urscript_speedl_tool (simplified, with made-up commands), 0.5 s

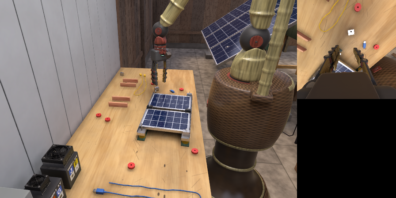R 61 484 1129, 0 100 -2, 85 1 52, 51. Base. Camera 584, 0 47 88, 100 1 0

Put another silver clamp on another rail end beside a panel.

speedl(in_tool([0.105, 0.041, 0.064, 0.00, 0.00, -0.19]), a=5)
rq_move(156)
set_base([0.000, 0.000, 0.000])
